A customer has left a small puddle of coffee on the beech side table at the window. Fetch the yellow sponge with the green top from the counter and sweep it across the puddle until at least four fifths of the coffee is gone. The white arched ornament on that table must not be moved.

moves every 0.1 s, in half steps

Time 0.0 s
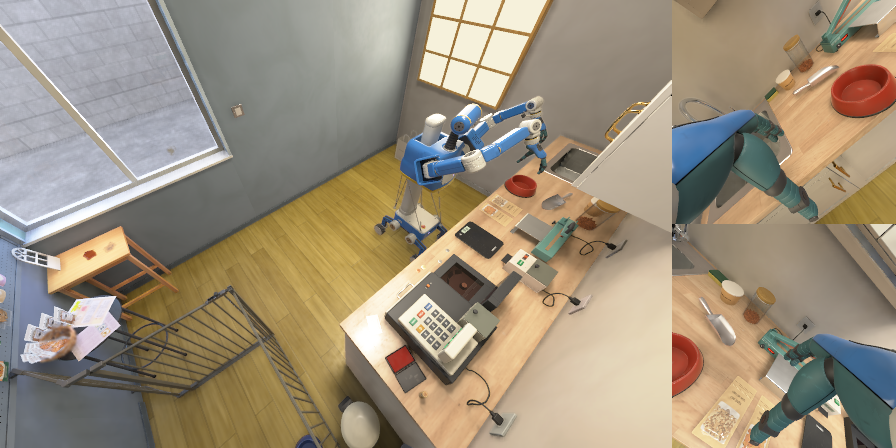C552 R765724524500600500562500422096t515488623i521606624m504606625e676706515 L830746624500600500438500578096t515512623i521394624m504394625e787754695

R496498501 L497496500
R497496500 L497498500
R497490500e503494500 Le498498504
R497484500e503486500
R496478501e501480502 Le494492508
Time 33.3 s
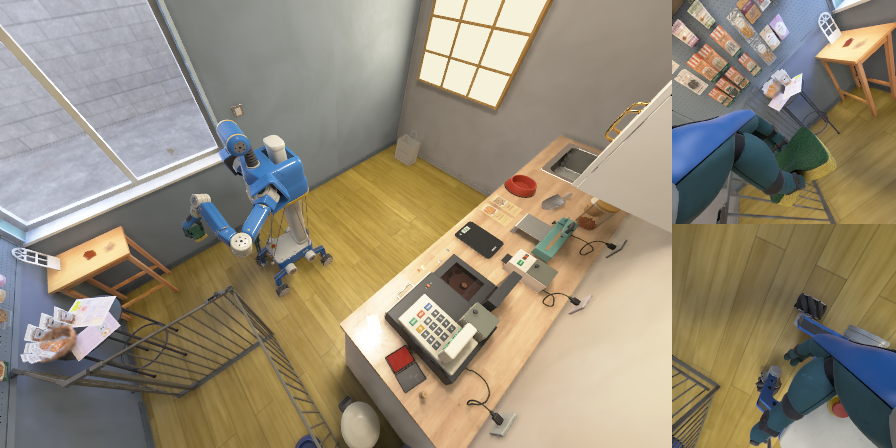C552 R318928522530533410481594528096t515488623i521606624m504606625e337818590 L294762446497600498579503561033t515483625i521435626m504434627e374739408

B575488471
B575488471
B575489471
B575489471
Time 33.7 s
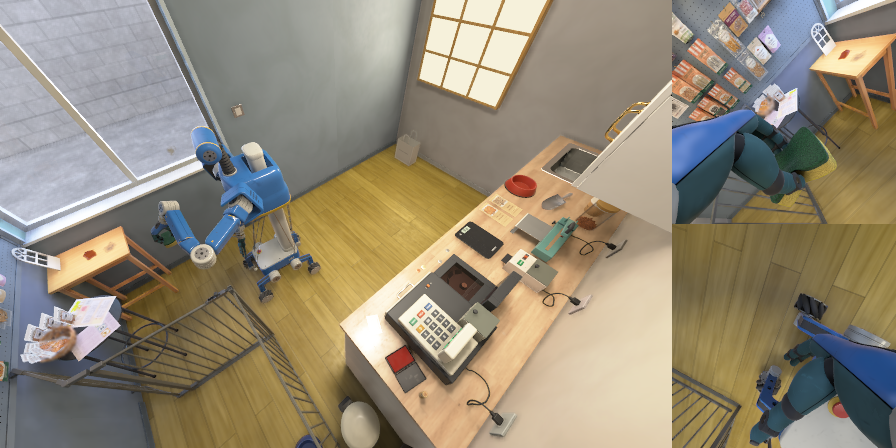C552 R287928511522533408484594530096t515488623i521606624m504606625e313818578 L257763438498600498584503554033t515483625i521435626m504434627e334739394

B576489471
B575489471
B574489471
B574489471
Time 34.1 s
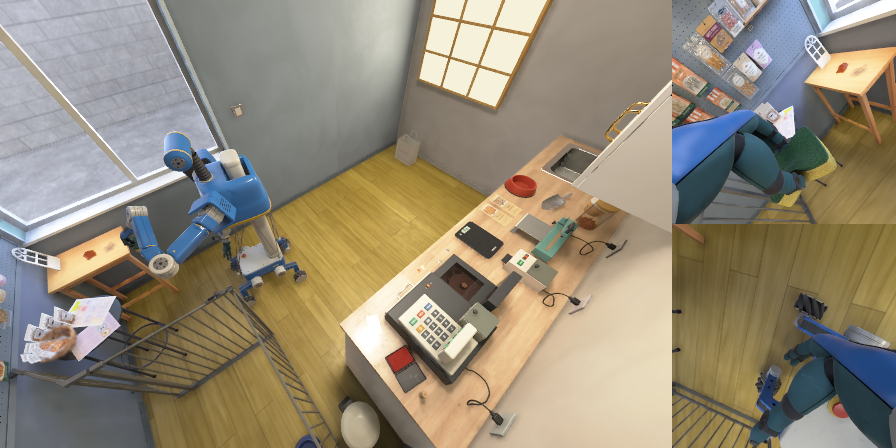C552 R256928504514533407486594531096t515488623i521606624m504606625e287818568 L219762433497600499588503547033t515483625i521435626m504434627e291739382

B571489472
B571489472
B570489473
B567490474
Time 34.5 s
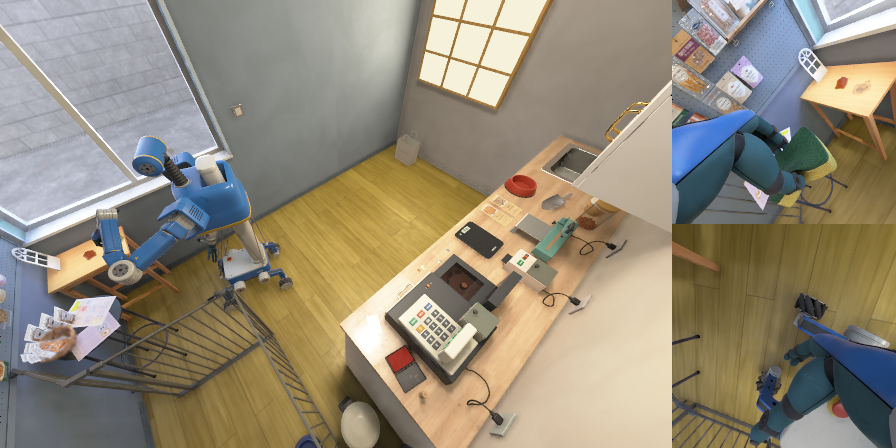C552 R225928499506533406489594532096t515488623i521606624m504606625e262818561 L183763432497600499592503539033t515483625i521435626m504434627e251739375

B566491475
B563491476
B560491477
B557491478
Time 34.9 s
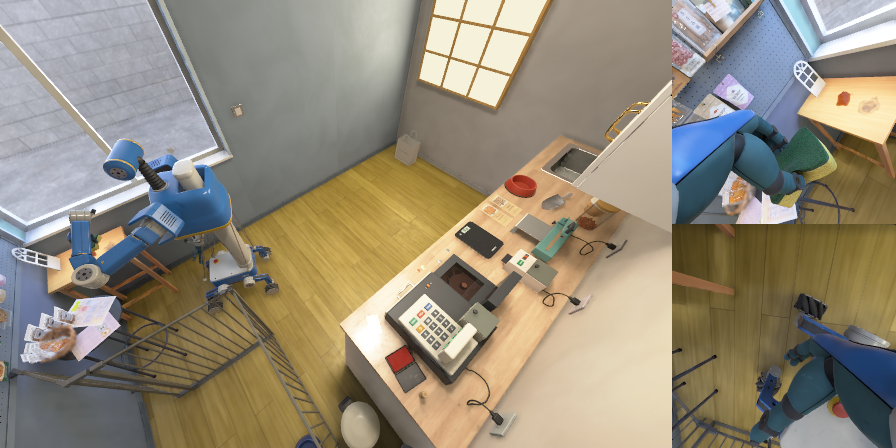C552 R198928497499533406492594533096t515488623i521606624m504606625e239818556 L150763433497600499595503532033t515483625i521435626m504434627e214739372

B555492478
B552493479
B549493481
B546494483
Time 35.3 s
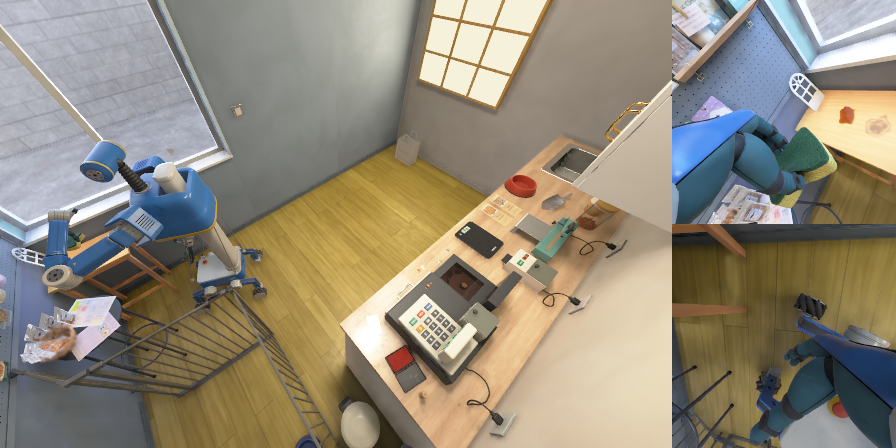C552 R175928497493533406494594533096t515488623i521606624m504606625e219818553 L124763437497600499597503526033t515483625i521435626m504434627e183739371

B543494483
B540494484
B535495486
B532496488
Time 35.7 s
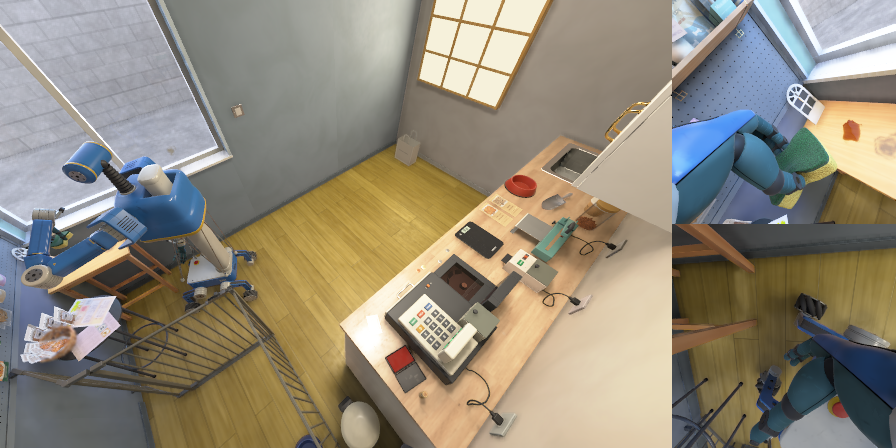C552 R157928498489533406495594534096t515488623i521606624m504606625e205818552 L103763441497600499598503521033t515483625i521435626m504434627e160739372

B527497490
B524497491
B520497492
B516498494
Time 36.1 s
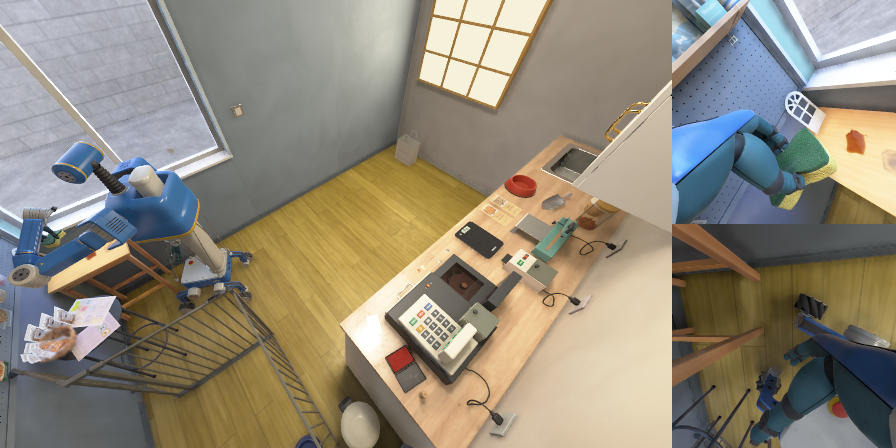C552 R147928499486533407496594534096t515488623i521606624m504606625e196818551 L091762443497600500598503519033t515483625i521435626m504434627e146739373

B511499496
B507499497
hold
hold
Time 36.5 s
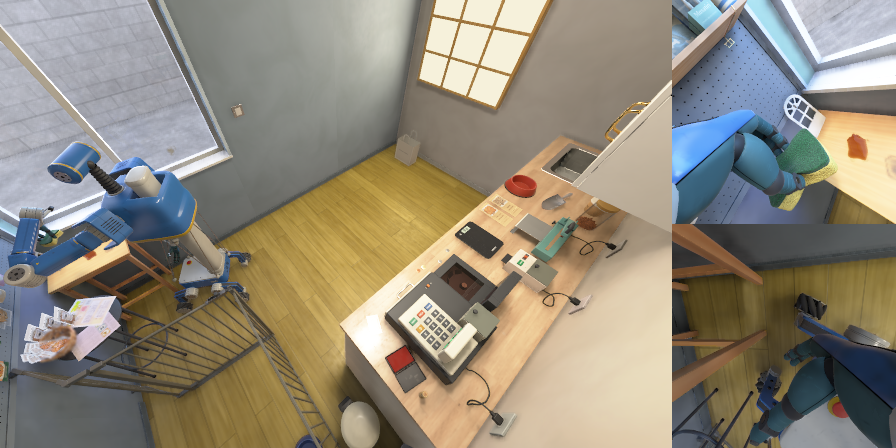C552 R144928500485533407497594534096t515488623i521606624m504606625e193818551 L087763444497600500598503518033t515483625i521435626m504434627e141739373

hold
hold
hold
L501516506
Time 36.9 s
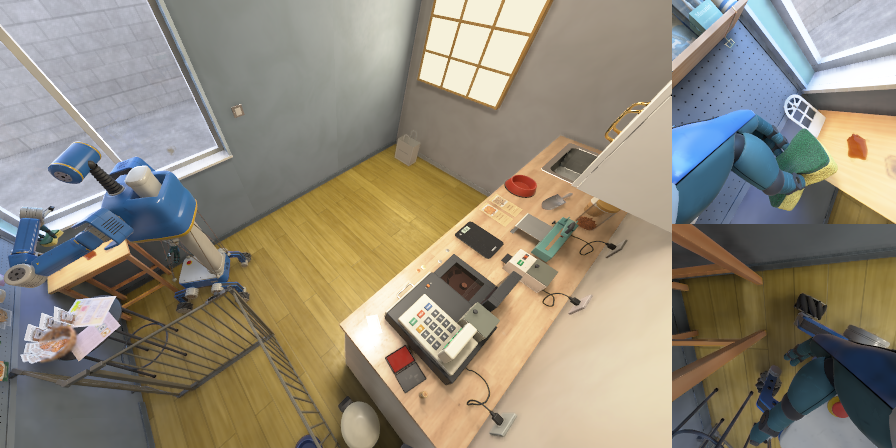C552 R144928500485533407497594534096t515488623i521606624m504606625e193818551 L088762444497600500598503518033t515483625i521435626m504434627e141739373

L501538514
L502564522
L500582526
L499594528
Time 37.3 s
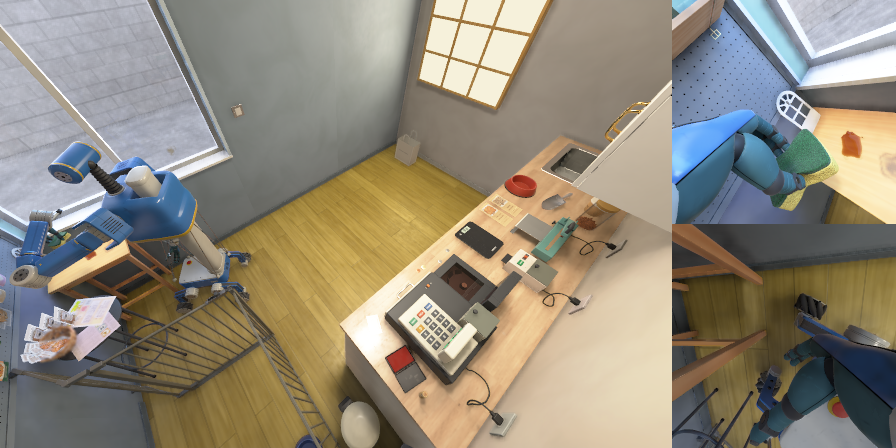C552 R144928500485533407497594534096t515488623i521606624m504606625e193818551 L088774448497600499598503518033t515483625i521435626m504434627e140746375

L499596530
L501598532
L501598530e498552520
L501600530e500550520
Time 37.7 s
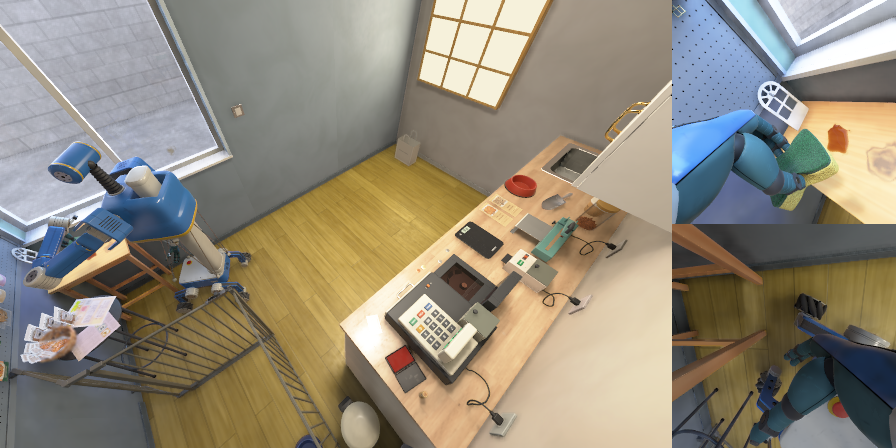C552 R144928500485533407497594534096t515488623i521606624m504606625e193818551 L087795454497600499598503518033t515483625i521435626m504434627e139758379

L501600530
L501596530
L499592528
L500574524500502502500
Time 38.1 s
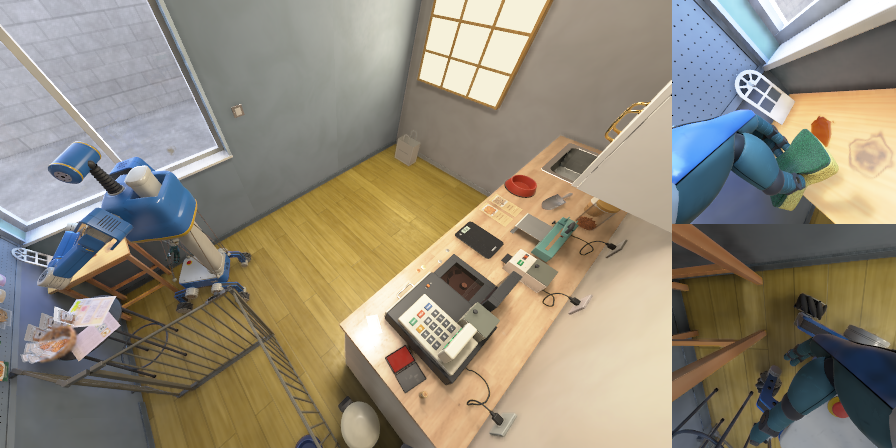C552 R144928500485533407497594534096t515488623i521606624m504606625e193818551 L087815459497600499598503518033t515483625i521435626m504434627e140769384

L502556518
L501528510e499512508
L502508502
hold
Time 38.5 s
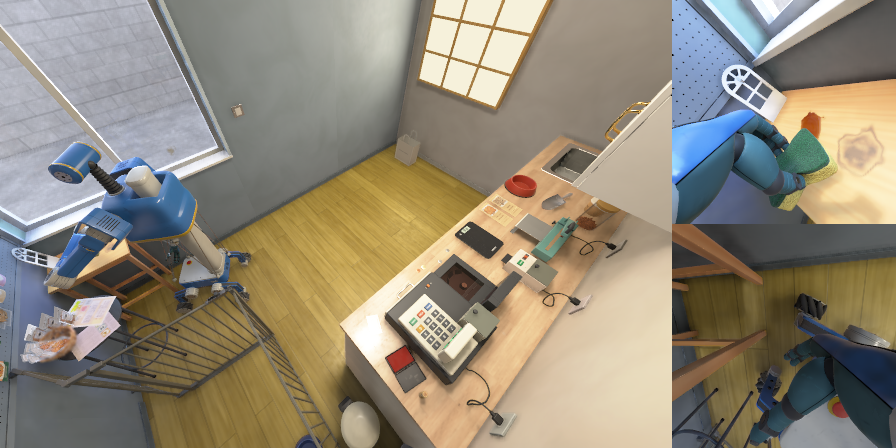C552 R144928500485533407497594534096t515488623i521606624m504606625e193818552 L087823462496600499598504517033t515483625i521435626m504434627e140773387

L502496500
hold
hold
hold
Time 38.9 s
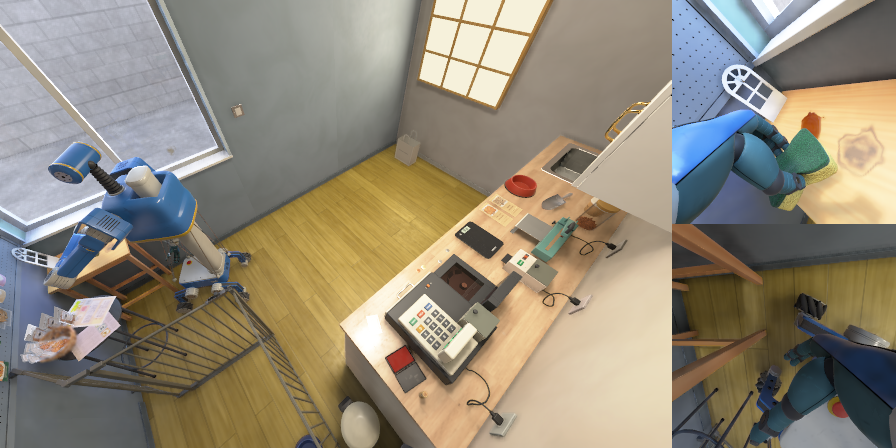C552 R144928500485533407497594534096t515488623i521606624m504606625e193818552 L087823462496600499598504517033t515483625i521435626m504434627e140773387

hold
L500498502
hold
hold
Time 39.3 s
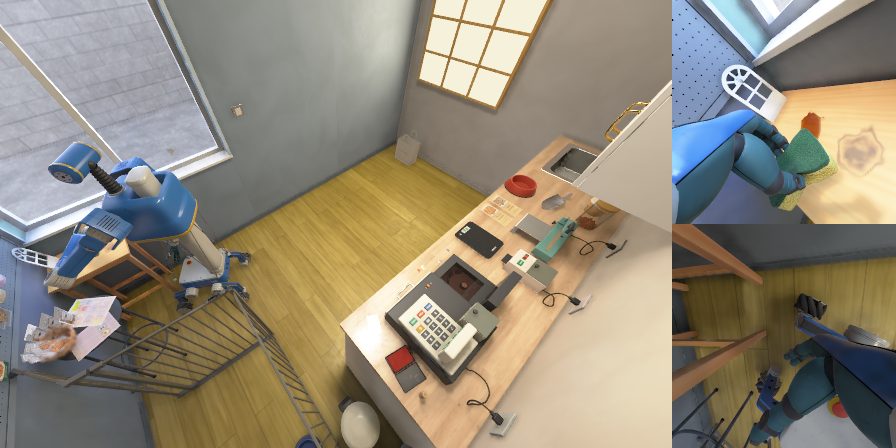C552 R144928500485533407497594534096t515488623i521606624m504606625e193818552 L087823462496600499598504517033t515483625i521435626m504434627e140773387

hold
L495514516
L485532533
L478546548
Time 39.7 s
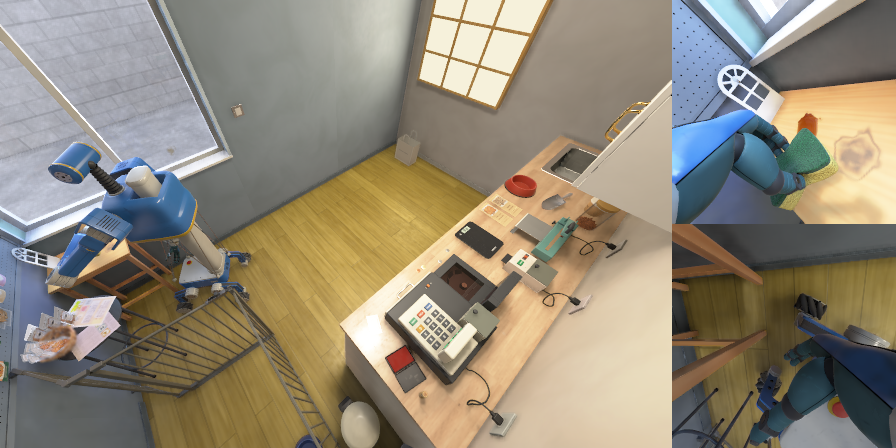C552 R144928500485533407497594534096t515488623i521606624m504606625e193818552 L085827465496600499598504517033t515483625i521435626m504434627e139775390

L475552552
L478548546
L483542533e491516537
L488536521e496510526
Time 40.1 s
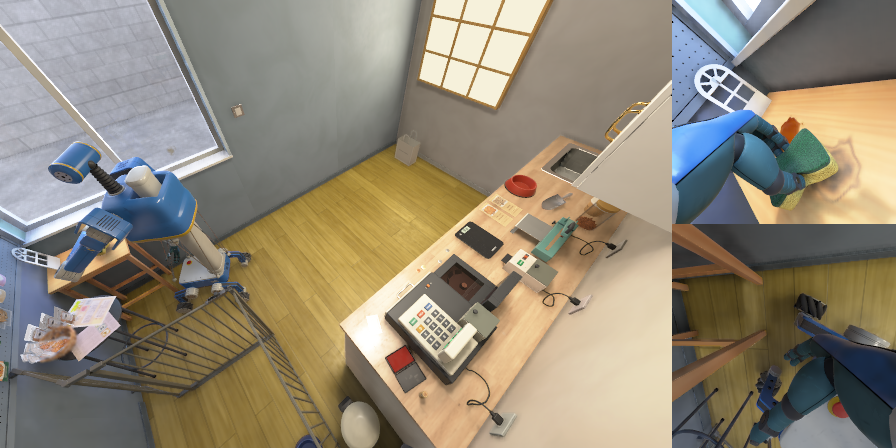C552 R144928500485533407497594534096t515488623i521606624m504606625e193818552 L080837474497600499598503517033t515483625i521435626m504434627e136780400

L489532511e498510518
L488532505502500500500
L480528496
L466516493
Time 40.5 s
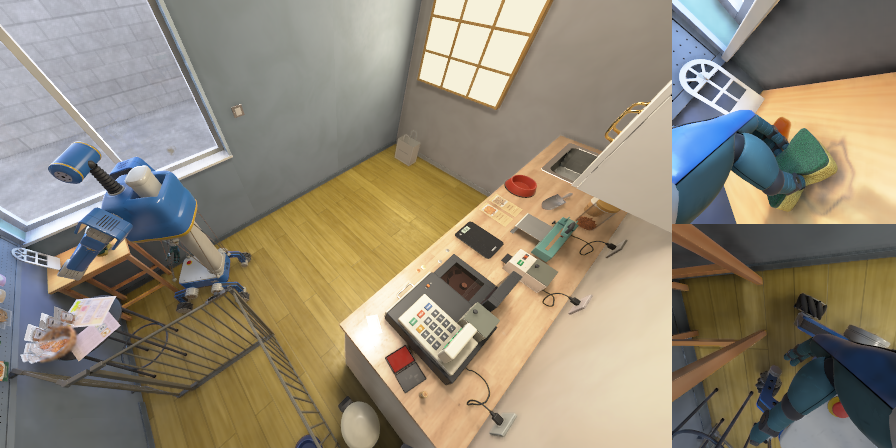C552 R144928500485533407497594534096t515488623i521606624m504606625e193818551 L077844476497600500598503517034t515484625i521435626m504435627e136782403

L453506490
L439504488
L433502486e480484518
L431500486e478482520
